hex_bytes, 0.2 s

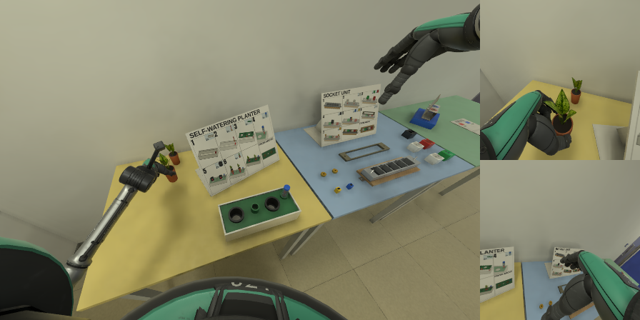R 310 133 362, -15 94 31, 35 -24 91, 96, tips 15 -12 123, 21 106 124, 4 106 125, -13 107 122, -28 104 102. L -290 496 414, 31 83 47, 83 0 -55, 25, tips 15 -18 124, 14 -72 125, 6 -45 63, -10 -42 57, -22 -41 52. Base. Head 5 46. Camera 648, 0 73 69, 100 0 0

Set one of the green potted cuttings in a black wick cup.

80080080080080080000080080080080080080080080080080080080080080080082DA3E7747738078F1E6F8008008008008008008008008007F97ED7EE800800800800800800800800
